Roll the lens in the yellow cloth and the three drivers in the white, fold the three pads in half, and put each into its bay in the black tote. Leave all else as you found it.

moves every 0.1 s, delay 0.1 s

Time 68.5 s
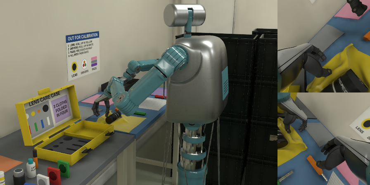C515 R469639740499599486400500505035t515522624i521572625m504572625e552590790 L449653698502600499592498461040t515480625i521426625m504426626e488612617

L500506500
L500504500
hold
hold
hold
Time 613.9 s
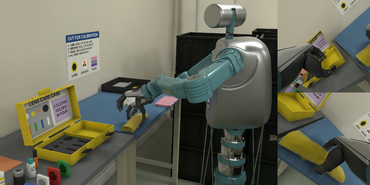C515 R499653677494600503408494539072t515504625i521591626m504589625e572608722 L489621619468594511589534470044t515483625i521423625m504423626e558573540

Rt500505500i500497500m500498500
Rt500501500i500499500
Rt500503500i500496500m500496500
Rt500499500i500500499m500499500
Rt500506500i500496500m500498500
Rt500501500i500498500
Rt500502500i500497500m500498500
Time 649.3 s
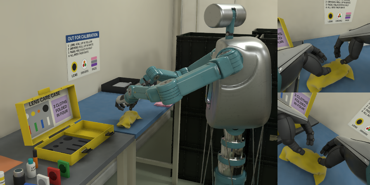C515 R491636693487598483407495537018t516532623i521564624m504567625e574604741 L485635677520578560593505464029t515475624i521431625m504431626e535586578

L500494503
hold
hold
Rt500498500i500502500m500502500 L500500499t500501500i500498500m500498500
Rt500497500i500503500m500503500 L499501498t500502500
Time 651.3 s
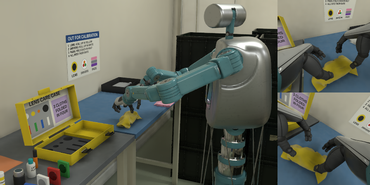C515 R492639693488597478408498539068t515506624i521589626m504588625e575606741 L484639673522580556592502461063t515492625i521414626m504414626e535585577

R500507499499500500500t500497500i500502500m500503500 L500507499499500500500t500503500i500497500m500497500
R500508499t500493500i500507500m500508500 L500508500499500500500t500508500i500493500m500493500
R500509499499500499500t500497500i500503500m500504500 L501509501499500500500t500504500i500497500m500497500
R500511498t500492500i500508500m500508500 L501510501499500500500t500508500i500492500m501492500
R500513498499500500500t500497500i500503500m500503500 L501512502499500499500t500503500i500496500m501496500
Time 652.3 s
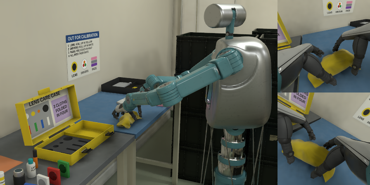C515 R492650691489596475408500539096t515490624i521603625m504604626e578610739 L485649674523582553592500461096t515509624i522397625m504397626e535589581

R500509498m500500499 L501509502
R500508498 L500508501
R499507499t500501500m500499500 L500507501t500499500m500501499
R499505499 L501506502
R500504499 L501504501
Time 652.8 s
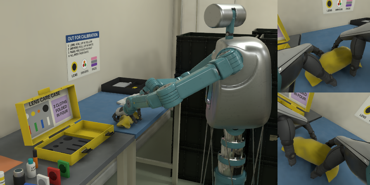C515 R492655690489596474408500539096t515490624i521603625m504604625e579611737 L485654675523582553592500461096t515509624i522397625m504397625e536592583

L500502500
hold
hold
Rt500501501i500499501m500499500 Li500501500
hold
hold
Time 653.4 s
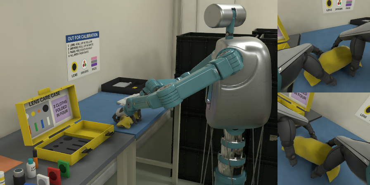C515 R492655690489596474408500539096t515490624i521603625m504603625e579611737 L485655675523582553592500461096t515509624i521399626m504397625e536592584

Li500497499
hold
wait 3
R500500501
hold
hold
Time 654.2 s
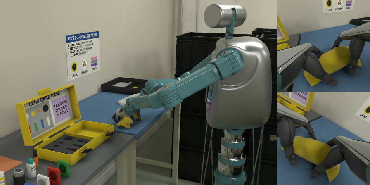C515 R492655690489596475408500539095t515492624i521601626m504603625e579611737 L485655675523582553592500461095t515509624i521401626m504397625e536592584

hold
Rt500501500i500503499 Lt500496501i500496499m500501501
Rt500505501i499500500m500498500 Li500498499m500504500
Rt500502500i500501500 Li500500499
Rt500503500i500498500m500495500 Lt500496500i500503500m500505500
Rt500502500m500495500 L500500500500500501500t500498500i500501500m500501500
Ri500497499m500495500 Lt500493501i500504501m500502500
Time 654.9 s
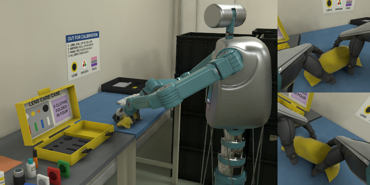C515 R492655690489596474408500539091t515494624i521600626m504600625e579611737 L485655675523582553592500461089t515505625i521401626m504401625e536592584

Ri500497499m500495500 L501500500t500497500i500504500m500504500
R500500500501500501500t500503499i500495498m500495500 Lt500497499m500505500
Rt500506499i500499499m500495500 Lt500499499i500502499m500505500
Rt500504500i500497500m500495500 L500500500501500501500t500497499i500503499m500505500
Rt500504500i500495500m500495500 Lt500494500i500504500m500505500
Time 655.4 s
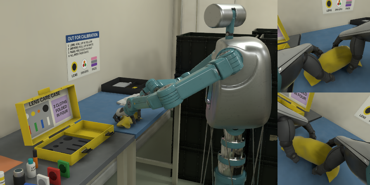C515 R492655690488596475408499539077t515500625i521592625m504592625e579612737 L486655675522582553592501461078t515499624i521406626m504407625e536593583

Rt500504500i500495500m500495500 Lt500494500i500506500m500505500
R501500500500500501500t500503500i500496500m500495500 L500500500t500494500i500506500m500505500
Rt500505500i500496500m500495500 L501500500500500501500t500495500i500505500m500505500
Rt499509500i500496500m500495500 Lt500495500i500505500m500505500
Rt500510500i500494500m500495500 Lt500495500i500505500m500505500
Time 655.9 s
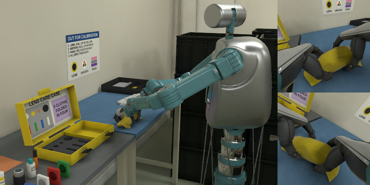C515 R492655690487596475408498539065t516506625i521586626m504584625e579612737 L486655675521582554592502461063t515491624i521413625m504414625e537593583

Rt500508500m500495500 L500501500t500496500i500505500m500505500
Rt500503500i500495500m500495500 Lt500496500i500505500m500505500
R500501499500500501500t500503500i500495500m500495500 L501500500500500501500t500496500i500505500m500505500
Rt500503500i500495500m500495500 Lt500496500i500505500m500505500
R501500499t500504500i500495500m500495500 Lt500496500i500505500m500505500
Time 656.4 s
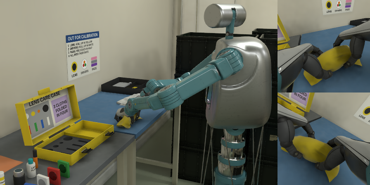C515 R492655690487596475408497539047t515516625i521579626m504577625e580612737 L486655675520582554592503461049t515486624i521421625m505421625e537594582

R501500500t500504500i500495500m500495500e499498503 L500501500501500500500t500496500i500505500m500505500
Rt500505500i500494500 Lt500496500i500505500m500505500
Rt500505500m500497500 Lt500496500i500505500m500505500
Rt500503499i500498499m500499499 L500500499t500495500
Rt500509498i500494499m500496499 Li500504500
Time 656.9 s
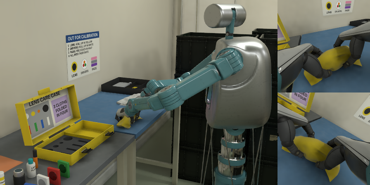C515 R492656690487596475408497539039t515519625i521573626m504572626e579612738 L486655675519582554592504461042t515483624i521426626m505427626e537594582

Rt501511498i500493499m500496499 Lt500494500
Lt501495499i500504499
Ri500494499 Lt501490498i500508498m500504498
Rt500506499i500495499m500498500 Lt501490498m500505498
Rt500504499i500496499
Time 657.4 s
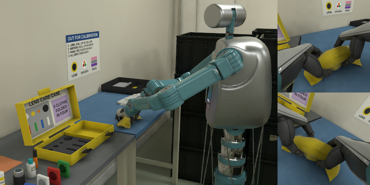C515 R492656690487596475408497539028t515525624i521569625m504568625e579612738 L486655675519582554592504461038t515481624i521427626m505429625e537594582

Rt500503500i500498500
Rt500501500
Lm499501500
Rt500502500i500498500m500499500
R500500500501500500500t500501500 Lt500495500
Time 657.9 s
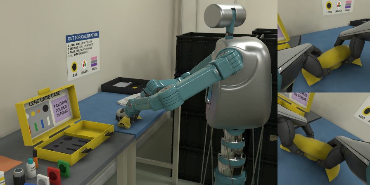C515 R492656690487596475408497539026t515526624i521568625m504566625e579612738 L486655675520582554592504461032t515478624i521429625m505432624e537594582

L500499500
L500499501
Rt500501500i500499500 Li500505500
Lt501496500
Lt501497500
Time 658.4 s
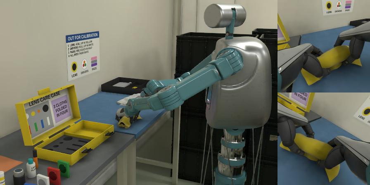C515 R492656690487596476408497539026t515526624i521567625m504565625e579612738 L486655675520582554592504461031t514477624i521429625m504433624e537594582

Rt500501500
Lm500501501
hold
R500499500t500501500 L500498500
R500497500 L500497500t501497499
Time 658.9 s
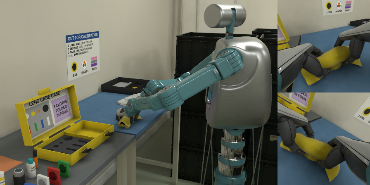C515 R492656690487596476408497539027t515525624i521568626m504565625e579612738 L486655675520582554592504461032t514478625i521430626m504433625e537594582

R500495500 L500495500
R499494500 L500494500t501498500e498495498
R499493501 L499493500i500503500e497494498
R499493501 L499492500e498495498
R499492501 L499491500e499496498
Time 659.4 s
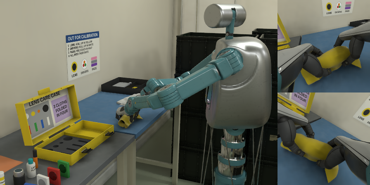C515 R492653690486596476408497539027t515525624i521568626m504565625e579611738 L485653675519582554592504461032t515479625i521430626m504434625e536592582

R499490501 L499490501500500501500i500504499e499496498
R498489502 L498489501
R498488503500499500500 L498487502
R498487503 L498486502500499500500
R497486503500499500500 L498486503
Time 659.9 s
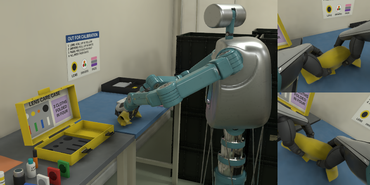C515 R491648691487596476408497539027t515524624i521568626m504565625e577609739 L485647676519582554592505461032t515479625i521430626m504434625e535590581

R497487503 L498486503500499500500
R498488503500499500500 L498487503
R498489503 L499489502
R498491502 L499491502500499500500
R499495501 L499494501
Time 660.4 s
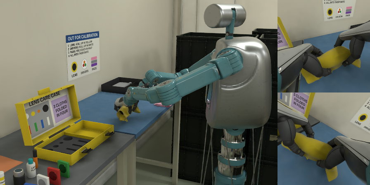C515 R489641693487596476407497537027t515524624i521568626m504565625e576607741 L484641677518582555593505463032t515479625i521430626m504434625e535588581

hold
R500499500
hold
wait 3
R500496502500499500500 L500496502
R499492504500498500500 L500492504500499500500
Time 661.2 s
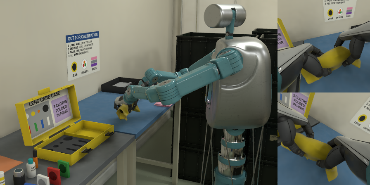C515 R489640693487596476407497537027t515524624i521568626m504565625e575606741 L483639678518582555593505463032t515479625i521430626m504434625e534587581

R498489506500498500500 L501488506500498500500
R498487507500497500500 L501487506500497500500
R498486508500497500500 L500487507500497500500
R499487509500497500500 L500487508500497500500
R498489509499497500500 L500489508500497500500
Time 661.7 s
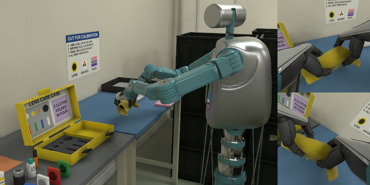C515 R488634697488596475406497533028t515524624i521568626m504565625e575604744 L483633681515582555595504468032t515479625i521430626m504434625e534587582

R498491509500497500500e499492510 L500491508500497500500
R498494510500497500500 L500493509500497500500
R498496511500496500500 L501495510500497500500
R498496512500496500500 L501496511500496500500
R497496513500496500500 L501497512500496500500
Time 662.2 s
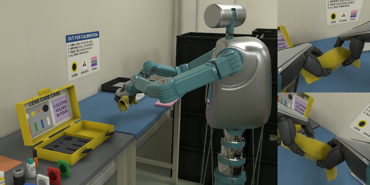C515 R487630702490596474404497526028t515524624i521568626m504565625e575601749 L483629686512582556596504473032t515479625i521430626m504434625e533587586

R497497514500495500500 L500497513500496500500
R497497514500495500500 L500497514500495500500e498500513
R497497515500495500500 L501496514500495500500
R497497515499495500500 L501496514500495501500
R497497515500495500500 L501497515500495500500
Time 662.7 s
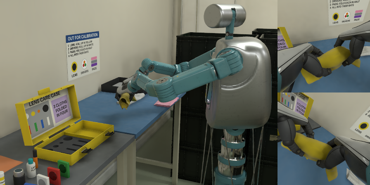C515 R486629710492596474402497518028t515524624i521568626m504565625e576598754 L483628693507582557598504482032t515479625i521430626m504434625e532588593

R497498515500495500500 L501498515500495500500
R497498515500495500500 L501498514500495500500
R498498514500495500500 L501498513500495500500
R498498513500496500500 L501497513500496501500
R498498512500496500500 L501498512500496501500
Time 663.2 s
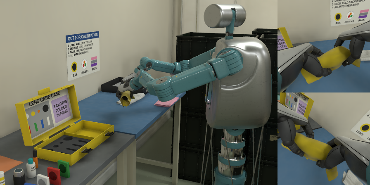C515 R484628717495596473400497508028t515524625i521568626m504565625e577596758 L483627701502582557600504491032t515479625i521430626m504434625e532589601

R498498511500497500500 L500498510501496500500
R498499509500497500500 L500499509500497500500
R498499507500497500500 L501499507500498500500
R499499506 L501499506500498500500
hold
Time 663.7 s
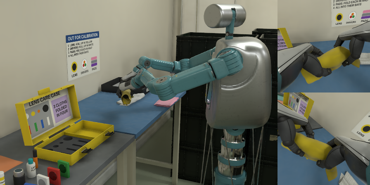C515 R483627722496596472400497503028t515524625i521568626m504565625e577594759 L483626706498582558600504497032t515479625i521430626m504434625e533590608

R500500501
hold
hold
hold
L500499500
hold
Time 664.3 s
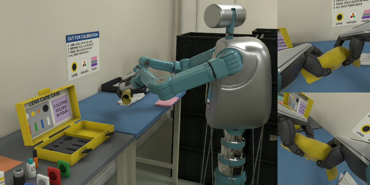C515 R483627723496596472400497503028t515524625i521568626m504565625e577594760 L483627707498582557600504498032t515479625i521430626m504434625e533590609

hold
hold
R500499500500499500500
Re500510491
Re501518483
Re501520480
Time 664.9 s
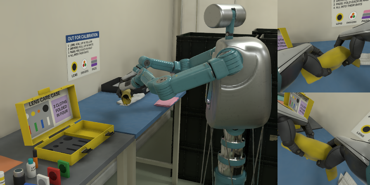C515 R483627723496596472400496502028t515524625i521568626m504565625e577596758 L483626707498582557600504498032t515479625i521430626m504434625e533590609

Re500518479
Re499516478
Re499514477
Re498512477
hold
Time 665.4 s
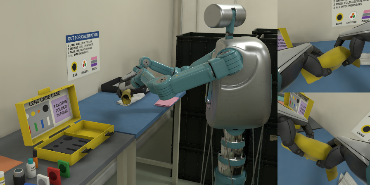C515 R483627723496596472400497502028t515524625i521568626m504565625e577605747 L483626707498582557600504498032t515479625i521430626m504434625e533590609

hold
R500500500
hold
hold
hold
hold
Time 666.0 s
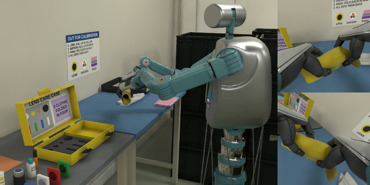C515 R483627723496596472400497502028t515524625i521568626m504565625e577607743 L483626707498582557600504498032t515479625i521430626m504434625e533590609

hold
B501498499
B505492495
B510484489
B516476483
B520468479
B524461475
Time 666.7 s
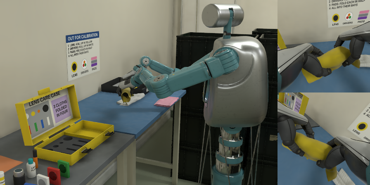C515 R483627735495596473400497505028t515524625i521568626m504565625e577607752 L483626718499582558600504495032t515479625i521430626m504434625e529590619

B527455470
B530451467
B532447465
B534445463
B534444463
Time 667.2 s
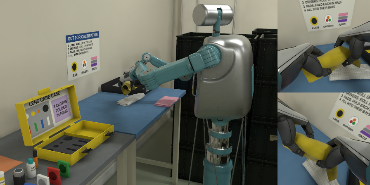C515 R485627781492596473401497517028t515524625i521568626m504565625e581607787 L482626764506582557598504483032t515479625i521430626m504434625e517590660

B534444463
B533445464
B531448465
B529452468
B526457472
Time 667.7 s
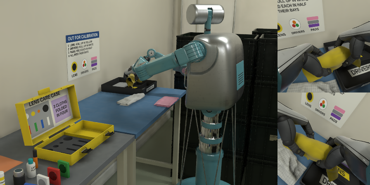C515 R495627835488596475405497531028t515524625i521568626m504565625e590607828 L490627820514582555595504469032t515479625i521430626m504434625e510590712

B522464476
B518471480
B514478485
B509486490
hold
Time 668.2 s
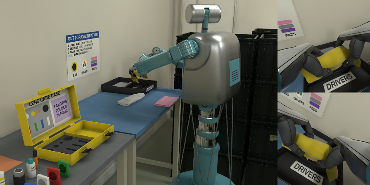C515 R505627868486596476408497539028t515524625i521568626m504565625e599607852 L499627853519582554592504461032t515479625i521430626m504434625e509590743

hold
hold
hold
hold
hold
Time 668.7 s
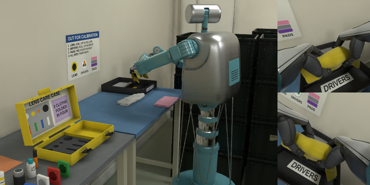C515 R506627870486596476408497539028t515524625i521568626m504565625e600607853 L499626855520582554592504460032t515479625i521430626m504434625e509590745

hold
hold
hold
hold
hold
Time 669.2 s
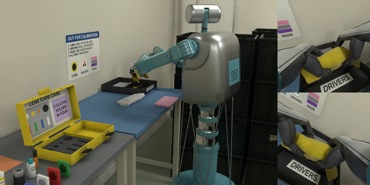C515 R506627870486596476408497540028t515524625i521568626m504565625e600607853 L499626855520582554592504460032t515479625i521430626m504434625e509590746

hold
R499502502 L499502501
R498504503 L498504503
R498506505 L498506505
R497508506 L498507505
